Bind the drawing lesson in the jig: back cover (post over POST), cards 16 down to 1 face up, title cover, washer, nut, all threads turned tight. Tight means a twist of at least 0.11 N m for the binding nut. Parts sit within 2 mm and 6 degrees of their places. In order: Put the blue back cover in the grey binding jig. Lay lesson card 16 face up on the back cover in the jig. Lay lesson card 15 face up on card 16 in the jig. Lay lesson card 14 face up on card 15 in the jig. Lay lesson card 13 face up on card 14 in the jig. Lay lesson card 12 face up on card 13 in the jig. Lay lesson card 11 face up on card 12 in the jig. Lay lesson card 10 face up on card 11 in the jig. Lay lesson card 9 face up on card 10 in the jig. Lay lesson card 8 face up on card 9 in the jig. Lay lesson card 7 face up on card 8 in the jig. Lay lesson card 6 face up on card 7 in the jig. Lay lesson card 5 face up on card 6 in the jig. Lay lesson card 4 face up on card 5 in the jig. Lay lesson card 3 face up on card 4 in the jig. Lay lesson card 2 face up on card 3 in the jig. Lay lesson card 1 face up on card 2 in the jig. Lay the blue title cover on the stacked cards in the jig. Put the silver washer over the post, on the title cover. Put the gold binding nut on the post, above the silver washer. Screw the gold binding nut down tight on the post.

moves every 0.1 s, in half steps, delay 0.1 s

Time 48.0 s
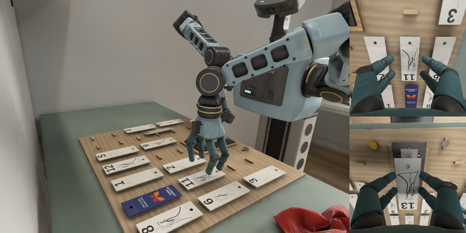C519 R536562434499600500554500416044t519470631i519530631m481530631r481470631e512475499 L522574375501600501554500416055t519536631i519464631m481465631r481536631e591489359

R506510502e507494490
R502510501
R502508501
R502506501
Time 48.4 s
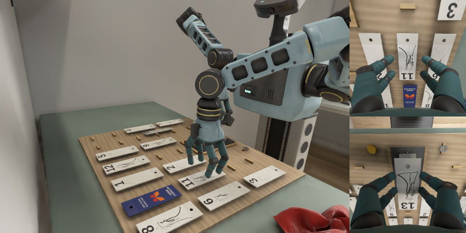C519 R538563434500600500554500416044t519470631i519530631m481530631r481470631e515473498 L522575373500600500554500416055t519536631i519464631m481465631r481536631e591490358

R502504501
hold
hold
hold
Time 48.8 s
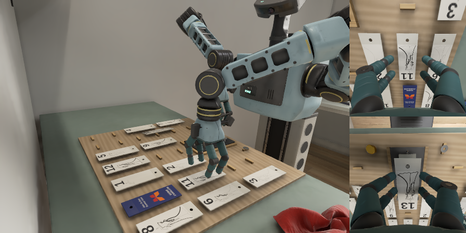C519 R538564434500600500554500416044t519470631i519530631m481530631r481470631e515473497 L522575373500600500554500416055t519536631i519464631m481465631r481536631e591490358

hold
hold
R501500503 L501498503
L499498504
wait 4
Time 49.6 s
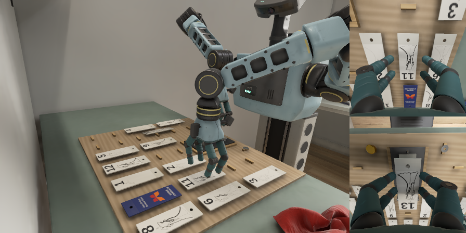C519 R538564434500600500554500416044t519470631i519530631m481530631r481470631e515473497 L522575374500600500554500416055t519536631i519464631m481465631r481536631e590490358

R502502501
R502504501
R502508504
R502510504e503500495
R501514503e506498492
R502516501e507498490
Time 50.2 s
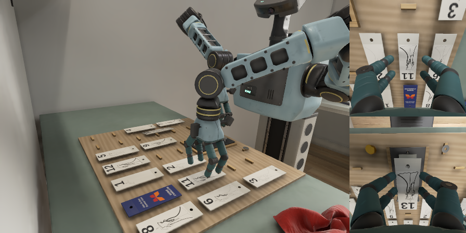C519 R538565434500600500554500416044t519470631i519530631m481530631r481470631e515474497 L522575374500600500554500416055t519536631i519464631m481465631r481536631e590490358

R502514501e504498491
hold
hold
hold
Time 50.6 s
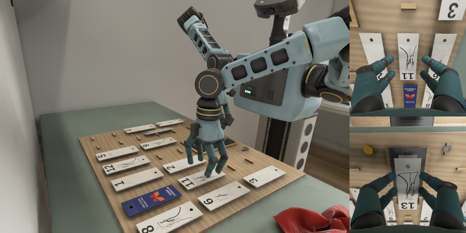C519 R538568434500600500554500416044t519470631i519530631m481530631r481470631e516473495 L522575374500600500554500416055t519536631i519464631m481465631r481536631e591490358

hold
R502510501
R502520501e505498486
R502542501e512496472
R502556501e520494460
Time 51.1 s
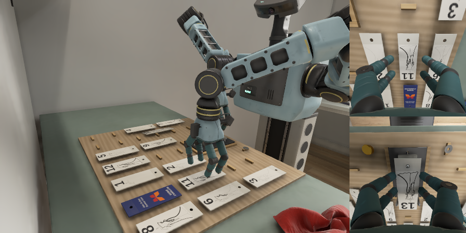C519 R538569434500600500554500416044t519470631i519530631m481530631r481470631e516473495 L522575374500600500554500416055t519536631i519464631m481465631r481536631e591490358

R502556501e518496459
R502546501t500503499i500494499m500494499r500506499e517498465
R501528503t500501500i500498500m500498500r500502500e510498478
R501516503t500499500i500501500m500501500r500499500e506500487
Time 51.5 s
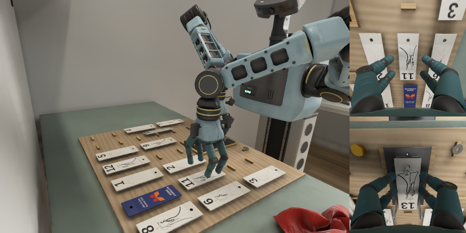C519 R538577434500600500554500416044t519470631i519530631m481530631r481470631e519472489 L522575374500600500554500416055t519536631i519464631m481465631r481536631e591490358

Rt500497500i500503500m500503500r500497500e502500494
Rt500495500i500505500m500505500r500495500
R502488501
R502472501
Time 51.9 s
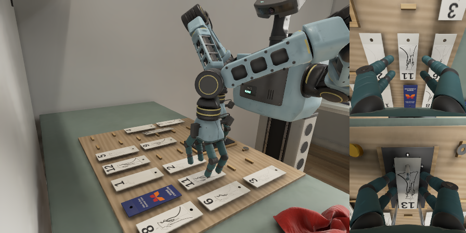C519 R538579434500600500554500416050t519467631i519533631m481533631r481467631e520472487 L522575374500600500554500416055t519536631i519464631m481465631r481536631e591490358

R502440501
R496416499
R471410482
R440422464
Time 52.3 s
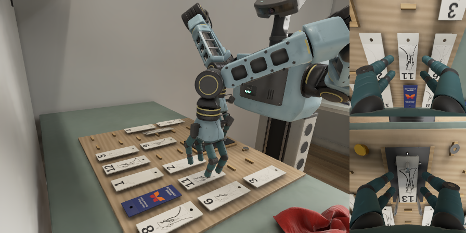C519 R538572434500600500554500416055t519465631i519536631m481535631r481465631e520470492 L522575374500600500554500416055t519536631i519464631m481465631r481536631e591490358

R409448442501500498500
R388472430
R376494422
R373510420500500500500
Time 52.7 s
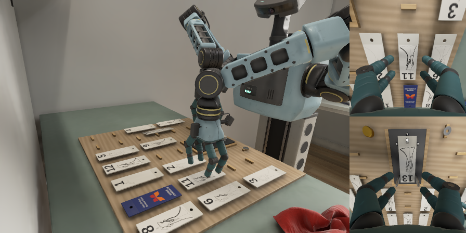C519 R527562426501600500554500416055t519464631i519536631m481536631r481464631e517473494 L522575374500600500554500416055t519536631i519464631m481465631r481536631e590490358

R373524420
R374532422
R374538422499500502500
R375538421e479598422
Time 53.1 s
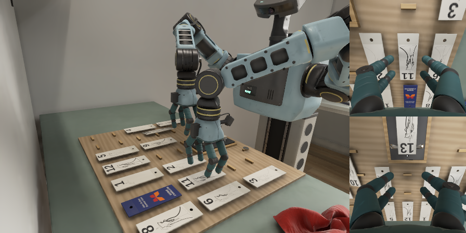C519 R507565414502600501554500416055t519464631i519536631m481536631r481464631e511482485 L522575374500600500554500416055t519536631i519464631m481465631r481536631e591490358

R375540421e485614417
R380540424499500502500
R395536434
R415530446
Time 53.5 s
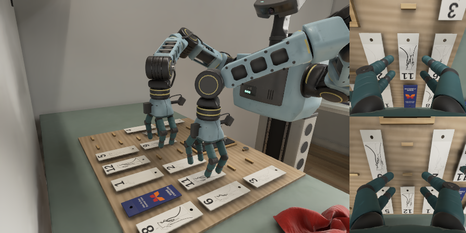C519 R487570401502600502555500416055t519464631i519536631m481536631r481464631e509498472 L521575374500600500554500416055t519536631i519464631m481465631r481536631e591490358

R445520464
R468512480
R484506491
hold
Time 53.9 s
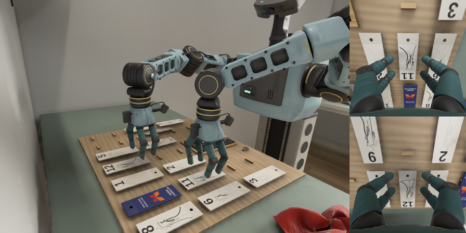C519 R476574394502600502554500416055t519464631i519536631m481536631r481464631e514514459 L522575374500600500554500416055t519536631i519464631m481465631r481536631e591490358

hold
hold
hold
hold
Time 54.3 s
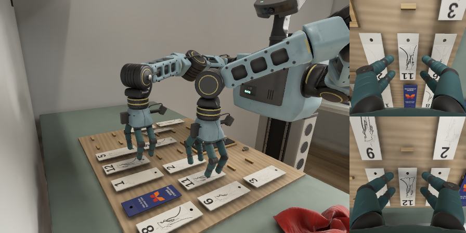C519 R475575393502600501554500416055t519464631i519536631m481536631r481464631e516516457 L522575374500600500554500416055t519536631i519464631m481465631r481536631e591490358

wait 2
R504506505
R504516505
R504530505
R504542505
R504542505
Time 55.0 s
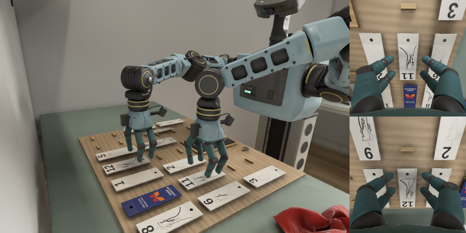C519 R475577393501600501554500416055t519464631i519536631m481536631r481464631e516517457 L522575374500600500554500416055t519536631i519464631m481465631r481536631e591490358

R504536505t500505500i500495500m500495500r500505500
R504522505
R504512505t500505500i500495500m500495500r500505500
Rt500505500i500495500m500495500r500505500
